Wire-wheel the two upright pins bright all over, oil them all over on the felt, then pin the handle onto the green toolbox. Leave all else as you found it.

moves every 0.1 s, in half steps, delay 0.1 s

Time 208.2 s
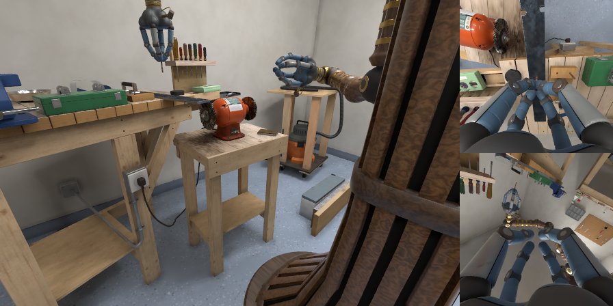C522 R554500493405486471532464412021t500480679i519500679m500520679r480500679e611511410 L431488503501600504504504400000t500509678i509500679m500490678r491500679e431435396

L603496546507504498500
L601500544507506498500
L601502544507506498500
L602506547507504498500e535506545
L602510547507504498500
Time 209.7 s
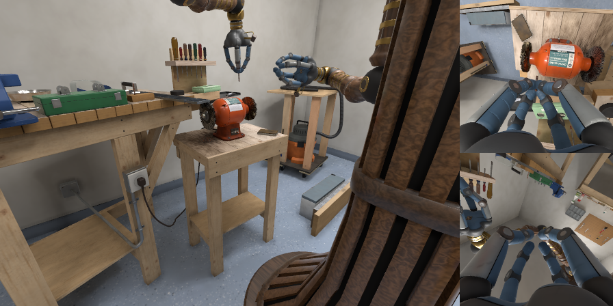C522 R554500494405486471532464412021t500480679i519500679m500520679r480500679e611511410 L519505545508598519490520403000t500509678i509500679m500490678r491500679e471443436

L576534534508502499500e559508529
L551524523507502498500
L523512509
L506502500
hold
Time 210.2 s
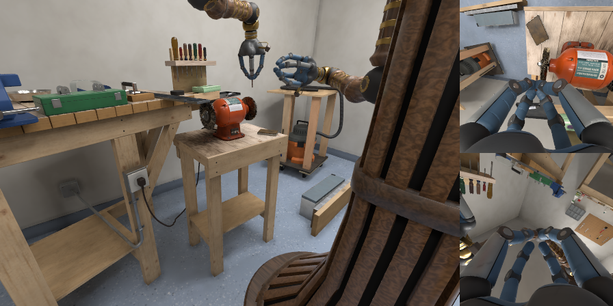C522 R554500494405486471532464412021t500480679i519500679m500520679r480500679e611511410 L532511552509597523489524403000t500509678i509500679m500490678r491500679e481444441

hold
hold
Lt500476483i457498462m501545458r545498458
L500498494
hold
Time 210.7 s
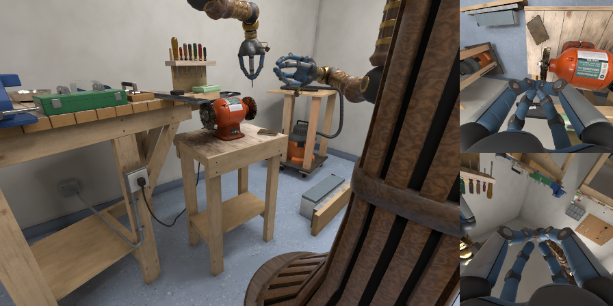C522 R554500494405486471532464412021t500480679i519500679m500520679r480500679e611511410 L532511552509597523489524404000t500509678i509500679m500490678r491500679e481444440

hold
L498496496
hold
hold
hold
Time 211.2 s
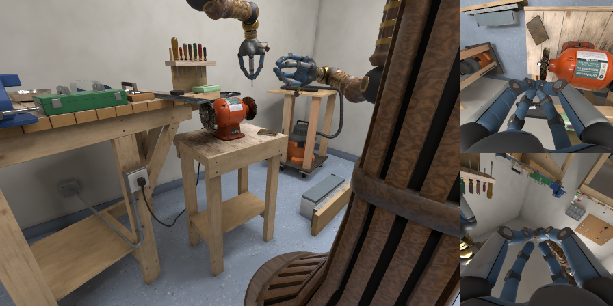C522 R554500494405486471532464412021t500480679i519500679m500520679r480500679e611511410 L531511551509597523489524404000t500509678i509500679m500490678r491500679e481444440

hold
hold
hold
hold
hold
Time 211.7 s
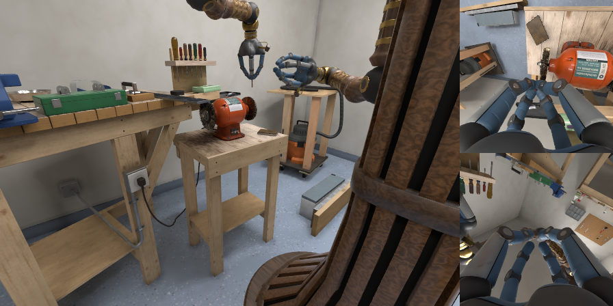C522 R554500494405486471532464412021t500480679i519500679m500520679r480500679e611511410 L531511551509597523489524404000t500509678i509500679m500490678r491500679e481444440

hold
hold
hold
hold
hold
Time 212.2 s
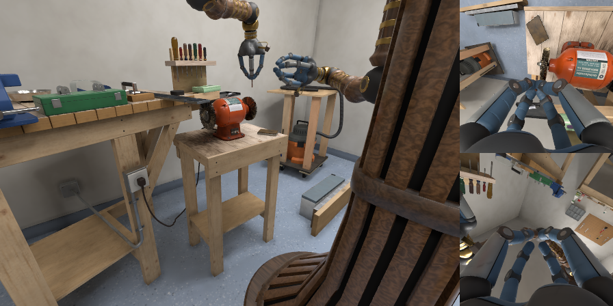C522 R554500494405486471532464412021t500480679i519500679m500520679r480500679e611511410 L531511551509597523489524404000t500509678i509500679m500490678r491500679e481444440

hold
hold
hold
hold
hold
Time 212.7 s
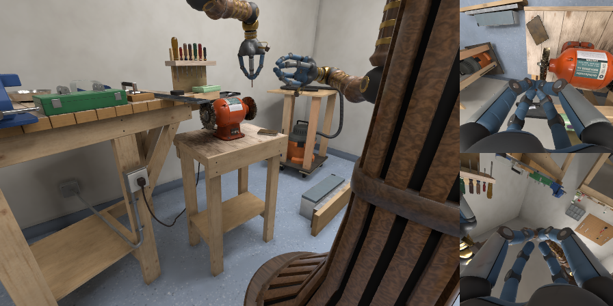C522 R554500494405486471532464412021t500480679i519500679m500520679r480500679e611511410 L531511551509597523489524404000t500509678i509500679m500490678r491500679e481444440

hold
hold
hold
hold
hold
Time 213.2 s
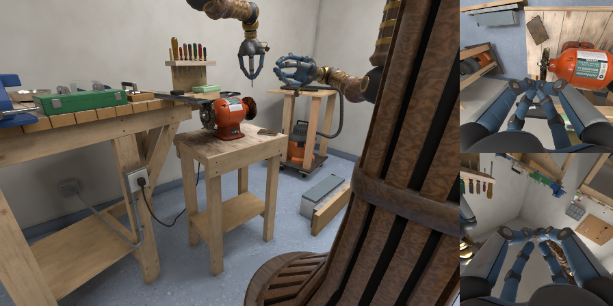C522 R554500494405486471532464412021t500480679i519500679m500520679r480500679e611511410 L531511551509597523489524404000t500509678i509500679m500490678r491500679e481444440

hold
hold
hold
Li457499462m499544459
hold
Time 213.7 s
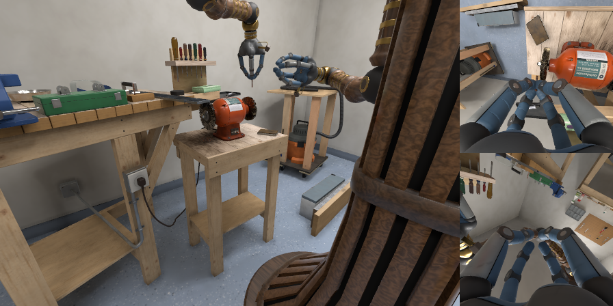C522 R554500494405486471532464412021t500480679i519500679m500520679r480500679e611511410 L531511551509597523489524404000t500509678i509500679m500490678r491500679e481444440

hold
hold
hold
hold
hold
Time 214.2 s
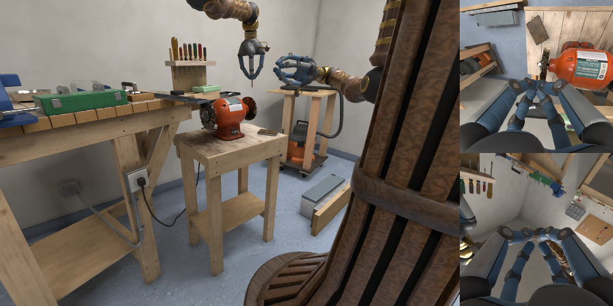C522 R554500494405486471532464412021t500480679i519500679m500520679r480500679e611511410 L531511551509597523489524404000t500509678i509500679m500490678r491500679e481444440

hold
hold
hold
hold
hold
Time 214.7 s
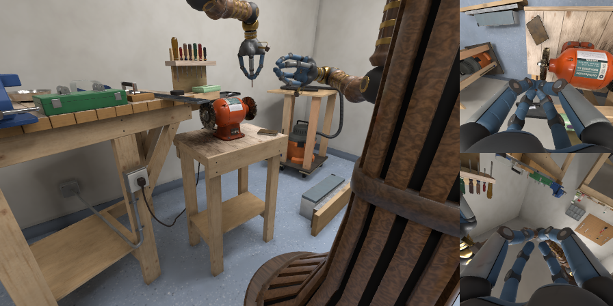C522 R554500494405486471532464412021t500480679i519500679m500520679r480500679e611511410 L531511551509597523489524404000t500509678i509500679m500490678r491500679e481444440

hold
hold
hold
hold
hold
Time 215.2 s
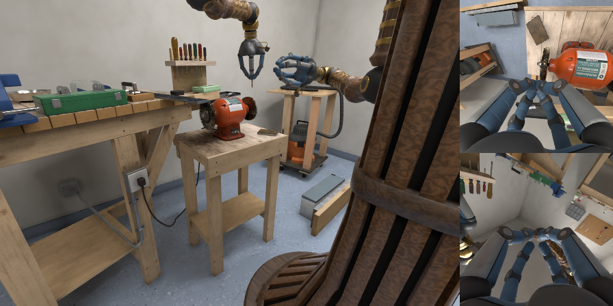C522 R554500494405486471532464412021t500480679i519500679m500520679r480500679e611511410 L531511551509597523489524404000t500509678i509500679m500490678r491500679e481444440

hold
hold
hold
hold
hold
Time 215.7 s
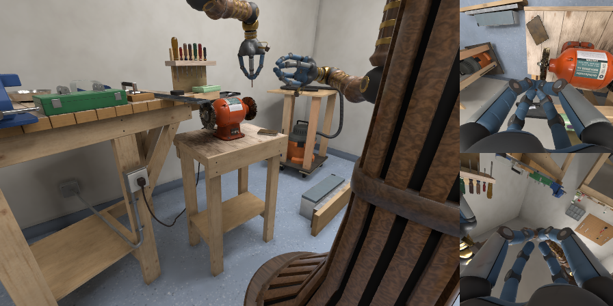C522 R554500494405486471532464412021t500480679i519500679m500520679r480500679e611511410 L531511551509597523489524404000t500509678i509500679m500490678r491500679e481444440

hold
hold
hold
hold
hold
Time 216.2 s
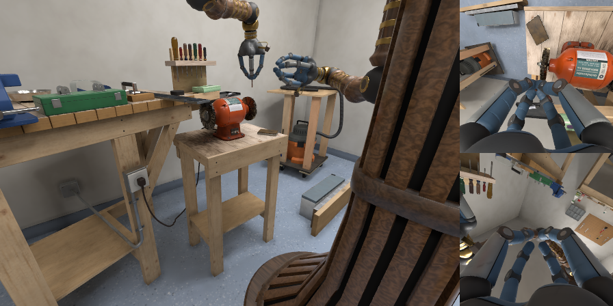C522 R554500494405486471532464412021t500480679i519500679m500520679r480500679e611511410 L531511551509597523489524404000t500509678i509500679m500490678r491500679e481444440

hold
L500502497498480496500
L498506499496456489500
L500512500495434485500
L502516501493416481500i457497461m501544458e521518500
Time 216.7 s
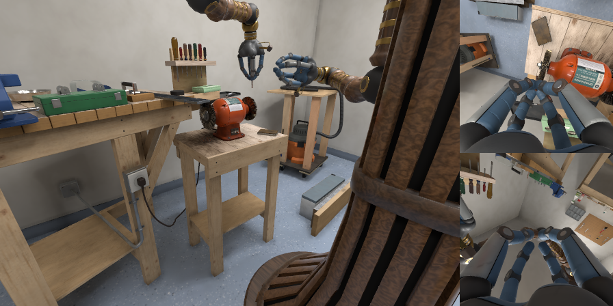C522 R554500494405486471532464412021t500480679i519500679m500520679r480500679e611511410 L531512552509597523513522403000t500509678i509500679m500490678r491500679e482446440

L503518500493406478500e521520500
L499514502493404478500e523522498
L500516500493406478500e524522499
L502518501493406478500e525522498
L500516500493406478500e525522498
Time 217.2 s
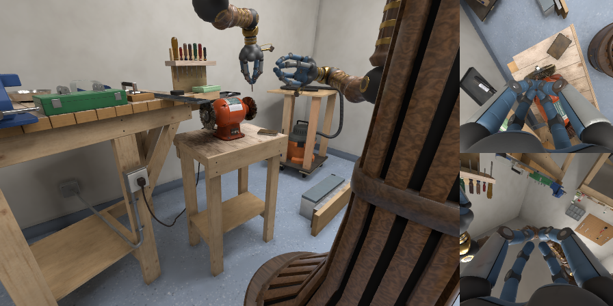C522 R554500494405486471532464412021t500480679i519500679m500520679r480500679e611511410 L532517553509597523587504450000t500509678i509500679m500490678r491500679e487452439

L500516500493406478500e525520498
L502516501493404478500e525518498
L502518501493404478500e527518499
L500516500494406479500e527518499
L498516499493414481500e524514497
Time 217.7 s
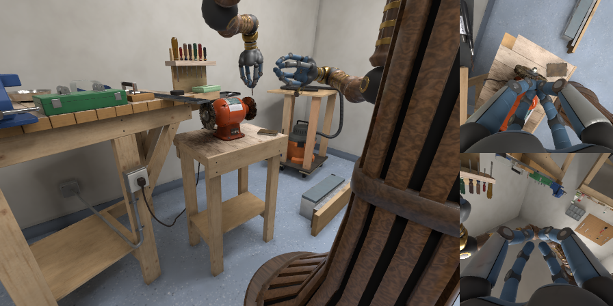C522 R554500494405486471532464412021t500480679i519500679m500520679r480500679e611511410 L532522554509597523590482539000t500509678i509500679m500490678r491500679e494458438

L497508495496442486500
L492504491500472494500m500544459
L489500491500490500500
L492496494500506503500
L497496495505542510500
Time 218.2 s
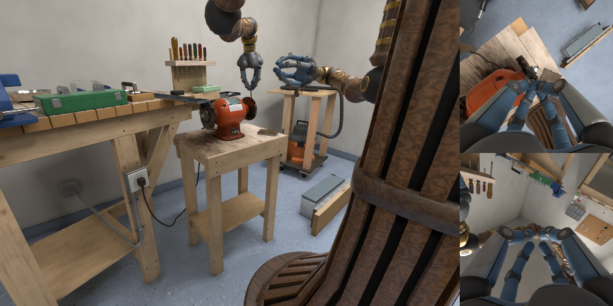C522 R554500494405486471532464412021t500480679i519500679m500520679r480500679e611511410 L530525553508597523568478570000t500509678i509500679m500490678r491500679e496462436

L498498496507578519500
L500498497507592522500e484476510
L500496497507594522500
L498498496507596522500
L500498497507596522500e486478507
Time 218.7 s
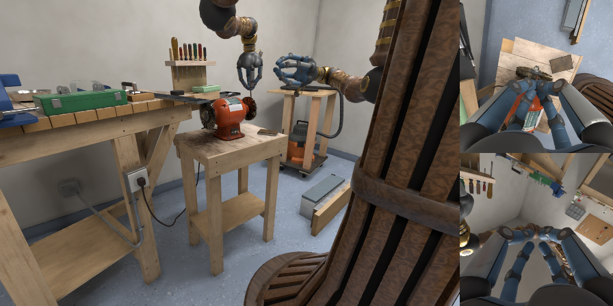C522 R554500494405486471532464412021t500480679i519500679m500520679r480500679e611511410 L530525553508597523600491501000t500509678i509500679m500490678r491500679e492459437

L498496496507596522500
L498496496507596522500e485476508
L500498497510594522500
L498498496510594522500
L498496496507596522500e491474511
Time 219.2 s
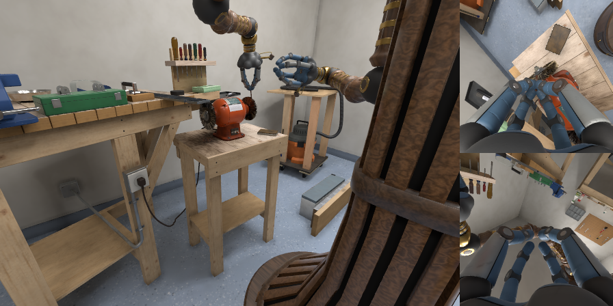C522 R554500494405486471532464412021t500480679i519500679m500520679r480500679e611511410 L530525553508597524560514421000t500509678i509500679m500490678r491500679e488454438

L500496497506594524500
L500498497507592522500
L500500497507592522500e495480506
L497498497507592522500
L497496497507590522500
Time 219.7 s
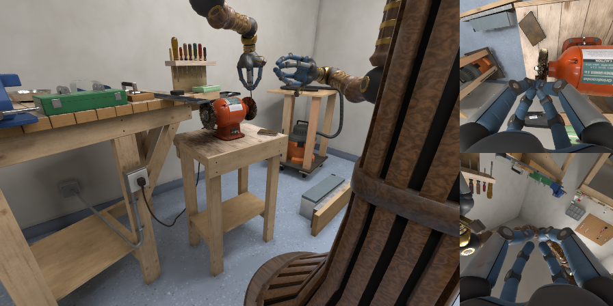C522 R554500494405486471532464412021t500480679i519500679m500520679r480500679e611511410 L530525553509597523471525407000t500509678i509500679m500491678r491500679e485449440

L500498494507590522500e494478508
L498496496509592523500
L497496497507592522500t501476483i457498461m499544460r545499457
L500498497507592522500e499478510
L500496497509592521500e495470512
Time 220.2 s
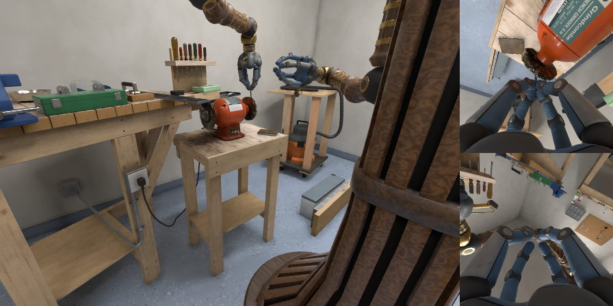C522 R554500494405486471532464412021t500480679i519500679m500520679r480500679e611511410 L530525553509597523407516467000t500509678i509500679m500491678r491500679e482444441

L501496496509590521500
L498496496507590522500
L501498496507592522500e504482508
L500498497509592523500
L500498497509590523500
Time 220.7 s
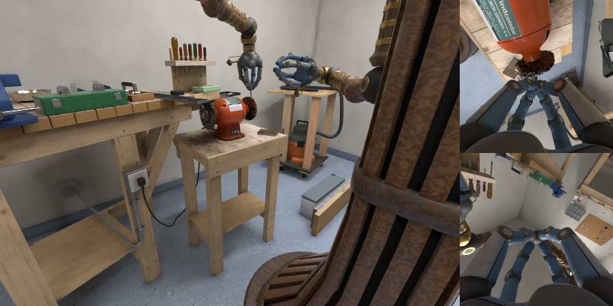C522 R554500494405486471532464412021t500480679i519500679m500520679r480500679e611511410 L530524553509597523415495553000t500509678i509500679m500491678r491500679e481438443

L501498496509590521500e502486507
L498496496509592521500
L498496496507592522500e504480508
L501498496507590522500e505468512
L498496499507576519500e504462511
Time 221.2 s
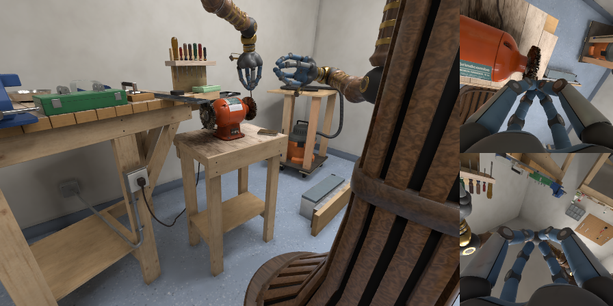C522 R554500494405486471532464412021t500480679i519500679m500520679r480500679e611511410 L530525553509597523489478597000t500509678i509500679m500491678r491500678e480433445

L500498497505540510500
L500498497502510501500
L498498496
hold
hold
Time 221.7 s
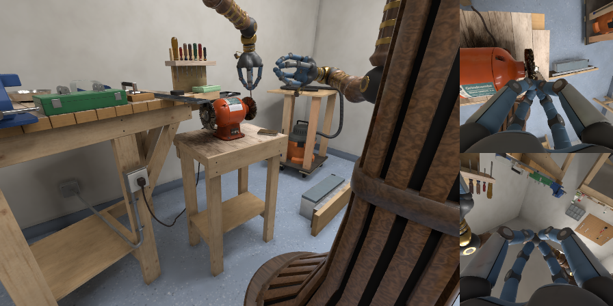C522 R554500494405486471532464412021t500480679i519500679m500520679r480500679e611511410 L530525553509597523516475596000t500509678i509500679m500491678r491500678e480428446

hold
hold
hold
hold
hold
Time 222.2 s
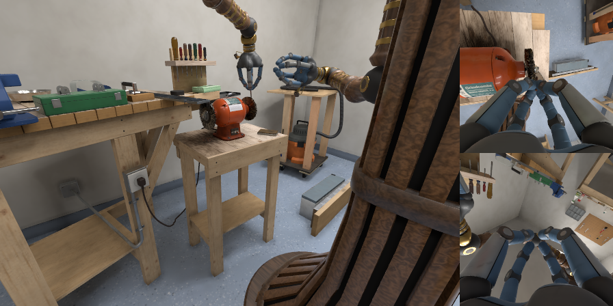C522 R554500494405486471532464412021t500480679i519500679m500520679r480500679e611511410 L530525553509597523516475596000t500509678i509500679m500491678r491500678e480428446

hold
hold
hold
hold
hold
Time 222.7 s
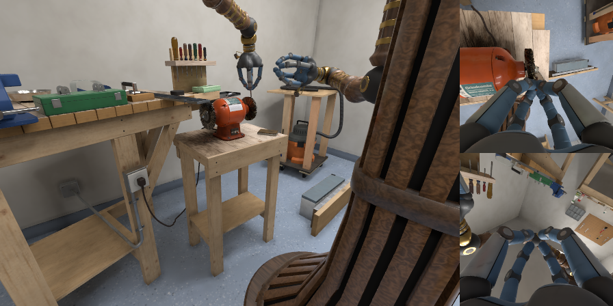C522 R554500494405486471532464412021t500480679i519500679m500520679r480500679e611511410 L530525553509597523516475596000t500509678i509500679m500491678r491500678e480428446

hold
hold
Lt501476483i456499461m499543461
Lt501476483
Lt501476483i456499460r545500457
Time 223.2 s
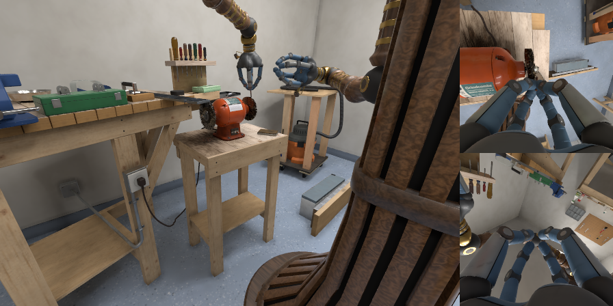C522 R554500494405486471532464412021t500480679i519500679m500520679r480500679e611511410 L530525553509597523516475596000t500509678i509500679m500491678r491500678e480428446

Lt501475483i456498460
Lt501475483
Lt501475483
Lt501475482
Lt501475482
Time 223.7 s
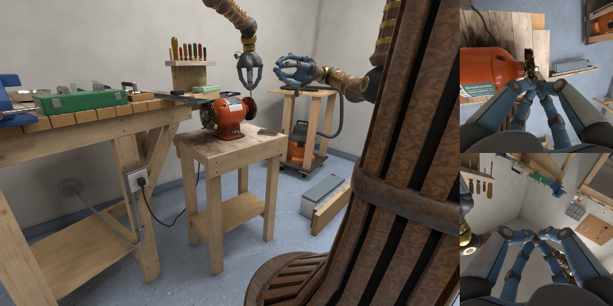C522 R554500494405486471532464412021t500480679i519500679m500520679r480500679e611511410 L530525553509597523516475596000t500509678i509500679m500491678r491500678e480428446

Lt501475482
Lt501475482
Lt501475482
Lt501475482
Lt501475482
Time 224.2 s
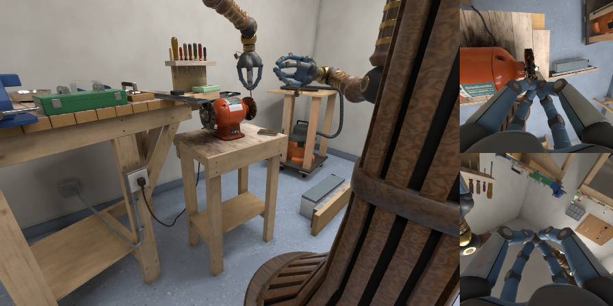C522 R554500494405486471532464412021t500480679i519500679m500520679r480500679e611511410 L530525553509597523516475596000t500509678i509500679m500491678r491500678e480428446

Lt501475482
L500508497t501475482
L500518500500496500500t501475482
R500498497 L503514500496462492500t501475482e518544494
L501502498493424481500t501475482e517578480
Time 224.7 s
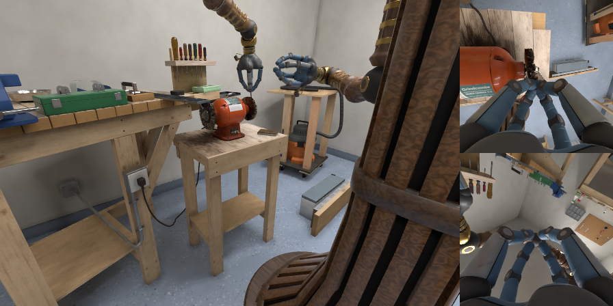C522 R554500494405486471532464412021t500480679i519500679m500520679r480500679e611511410 L530527554509597523511476596000t500509678i509500679m500491678r491500678e481430446

L497498495493408478500t501475482e520580480
L495498496491406479500t501475482m499542462
L498498496491406479500t501475482
L500498497494406479500t502475482
L500498497494406479500t502475482
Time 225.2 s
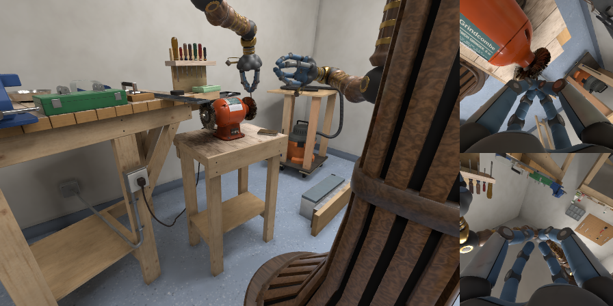C522 R554500494405486471532464412021t500480679i519500679m500520679r480500679e611511410 L530527554509597523429490570000t500509678i509500679m500491678r491500678e484445442

L498498496493406478500t502475482r545500458
L500498497493406478500t502475482e513512500
L501500496490406478500t502475482
L500496497490406478500t502475482
L500498497493406478500t502475482
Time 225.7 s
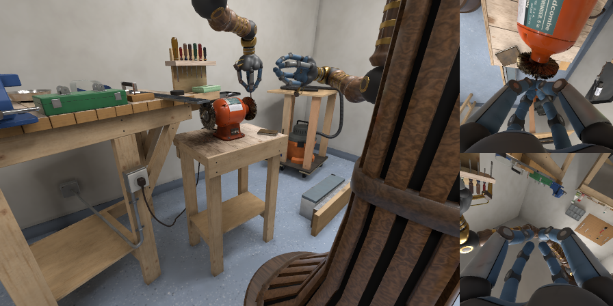C522 R554500494405486471532464412021t500480679i519500679m500520679r480500679e611511410 L530527554509597523402512486000t500509678i509500679m500491678r491500678e486450440

L498498496493406478500t502475482e513514498
L498498496493406478500t502475482
L498498496491406479500t502475482
L501500496491406479500t502474482
L500498497493406478500t502474482e516512500
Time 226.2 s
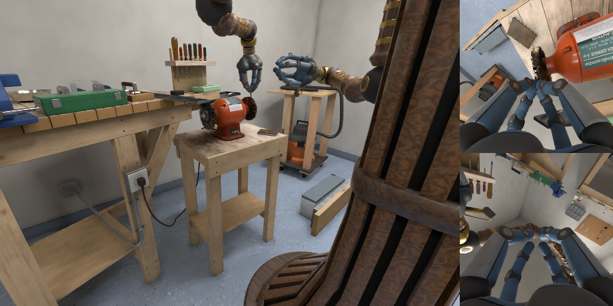C522 R554500494405486471532464412021t500480679i519500679m500520679r480500679e611511410 L530527554509597523456525414000t500509678i509500679m500491678r491500678e490455438

L498498496493406478500t502474482
L497496497493404478500t502474482m499542463
L498500496491404479500t502474482
L500498497491406479500t502474482e520510501
L500498497493406478500t502474482
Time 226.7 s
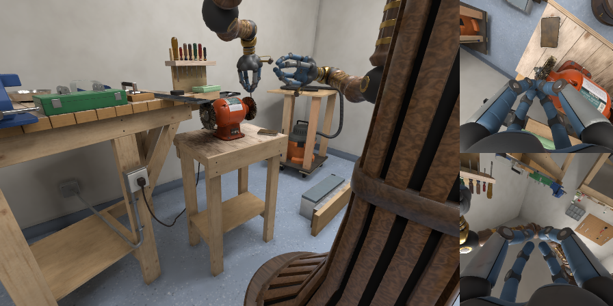C522 R554500494405486471532464412021t500480679i519500679m500520679r480500679e611511410 L530527554509597523547516413000t500509678i509500679m500491678r491500678e494460437

L498498496493406478500t502474482
L498498496491406479500t502474482
L498498496491406479500t502474482e518506500
L500498497493406478500t502474482
L500496497493406478500t502474482
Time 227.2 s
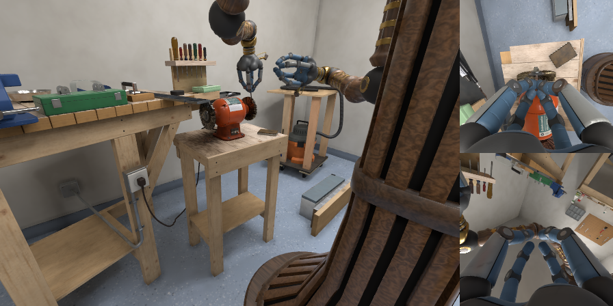C522 R554500494405486471532464412021t500480679i519500679m500520679r480500679e611511410 L530527554509597523599494484000t500509678i509501679m500491678r491500678e499464436

L501498496491406479500t502474482
L501498496491406479500t502474482e520504501
L500498497493412481500t502474482
L501502498496446489500t502474481
L503504500500488500500t502474481
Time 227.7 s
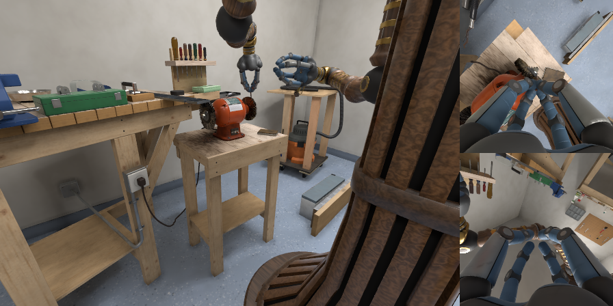C522 R554500494405486471532464412021t500480679i519500679m500520679r480500679e611511410 L530527554509597523574478564000t500509678i509500679m500491678r491500678e504467435

L502500501504538511500t502474481
L501498498507578519500t502474482
L500498497507592522500t502474482
L498496496509594523500t502474482e477482509
L500496497509596521500t502474482
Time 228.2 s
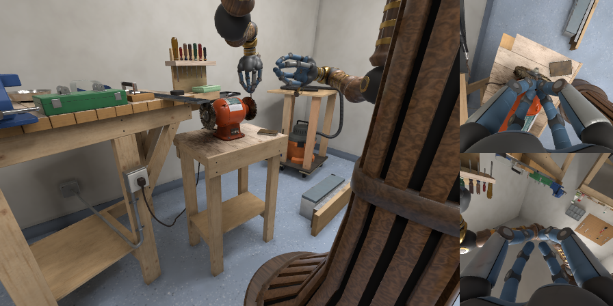C522 R554500494405486471532464412021t500480679i519500679m500520679r480500679e611511410 L531528554508597523598489515000t500509678i509500679m500491678r491500678e503466436

L498498496509594521500t502474482
L500496497507594522500t502474482
L500496497507594522500t502474482m498541464
L501498496507594522500t502474482e482478509
L501498496507594522500t502474482
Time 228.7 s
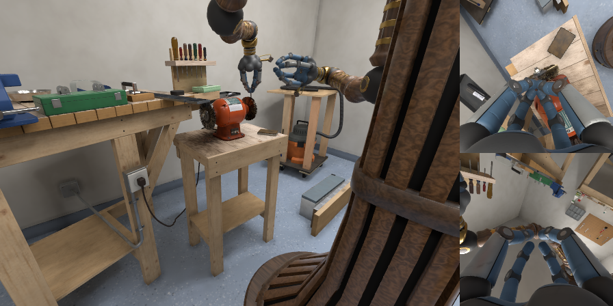C522 R554500494405486471532464412021t500480679i519500679m500520679r480500679e611511410 L531528554508597523571511430000t500509678i509500679m500491678r491500678e498462437

L497496497509594521500t502474482r545501458
L500498497509594521500t502474482
L500496497507594522500t502474481e487478510
L500496497507594522500t502474481
L498498496507594522500t502474481
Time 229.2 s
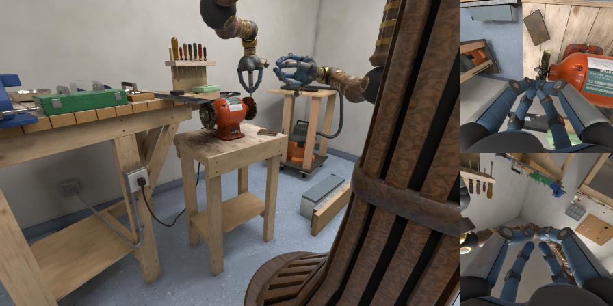C522 R554500494405486471532464412021t500480679i519500679m500520679r480500679e611511410 L531528554508597523485524404000t500509678i509500679m500491678r491500678e493458438

L501498496507594522500t502474481
L500496497507594522500t502474481e491474508
L498496496509594521500t502474481
L498496496509594521500t502474481
L501500496507594522500t502474481
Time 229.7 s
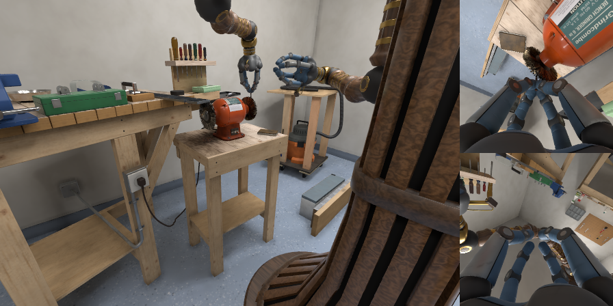C522 R554500494405486471532464412021t500480679i519500679m500520679r480500679e611511410 L531528554509597523412519457000t500509678i509500679m500491678r491500678e489452440

L500496497509594523500t502474481e494476510
L500496497510594522500t502474481
L498498496509594521500t502474481
L500498497507594522500t502474481
L500498497509594523500t502474481e497478510
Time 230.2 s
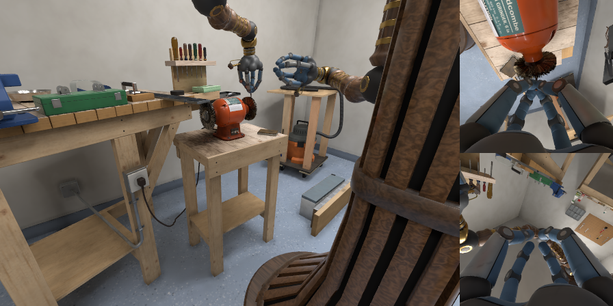C522 R554500494405486471532464412021t500480679i519500679m500520679r480500679e611511410 L531528554509597523411498545000t500509678i509500679m500491678r491500678e486448441

L500496497510592522500t502474481
L498496496509590521500t502474481
L501498496507590522500t502474481e501480508
L503496497507592522500t502474481e496450517
L500496497507586519500t502474481e494428526
